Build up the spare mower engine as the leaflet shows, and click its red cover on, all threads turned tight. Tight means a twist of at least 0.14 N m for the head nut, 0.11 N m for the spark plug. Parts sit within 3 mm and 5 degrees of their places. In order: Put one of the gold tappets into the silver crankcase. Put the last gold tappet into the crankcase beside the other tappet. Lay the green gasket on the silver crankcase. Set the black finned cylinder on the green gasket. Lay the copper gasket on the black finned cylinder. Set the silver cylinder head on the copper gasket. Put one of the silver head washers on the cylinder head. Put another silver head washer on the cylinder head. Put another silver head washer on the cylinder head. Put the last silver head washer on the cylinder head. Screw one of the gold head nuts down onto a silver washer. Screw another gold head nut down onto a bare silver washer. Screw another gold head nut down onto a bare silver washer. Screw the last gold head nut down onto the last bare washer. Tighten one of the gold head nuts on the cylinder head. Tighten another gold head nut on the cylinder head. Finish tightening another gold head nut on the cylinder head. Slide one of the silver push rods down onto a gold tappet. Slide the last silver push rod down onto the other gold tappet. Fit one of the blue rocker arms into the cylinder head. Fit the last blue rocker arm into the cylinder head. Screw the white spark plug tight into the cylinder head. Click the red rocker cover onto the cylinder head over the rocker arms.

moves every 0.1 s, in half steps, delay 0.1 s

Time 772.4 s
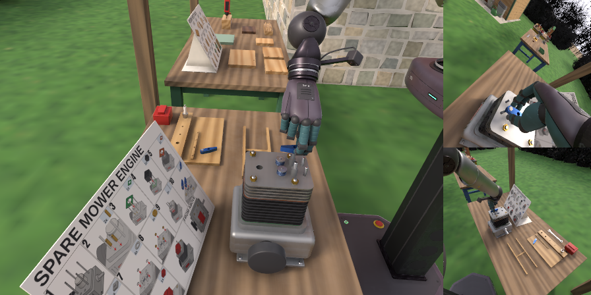C536 R544589383498600499492499400011t515533625i524558626m507559626r490543556l478542551e596480454

R502514501
R503516502
R503516502m499494497
R503516502
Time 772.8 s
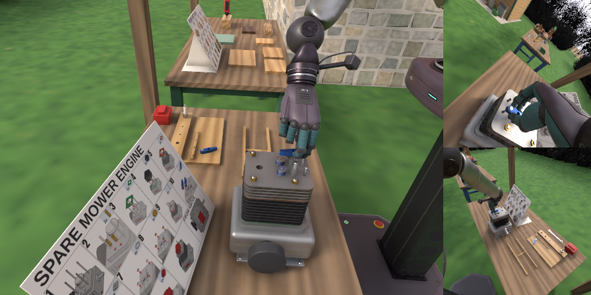C536 R544591383498600499493499400006t516536624i523557625m506557625r490543556l478542551e595481454

Rm500496498
Rt500507498
hold
hold
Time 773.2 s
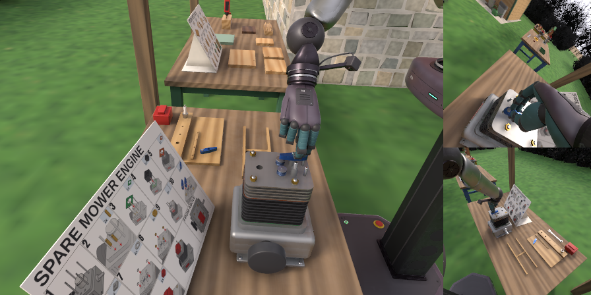C536 R544591383497600499493498400001t516539623i523553624m506558625r490543556l478542551e594482454

hold
Rt500504499i500501500m499497499r500499502l501499501
Rt500498501i501505501m500501500r500499505l501498505
Rt500493502i501509502m500504501r499500507l501498506
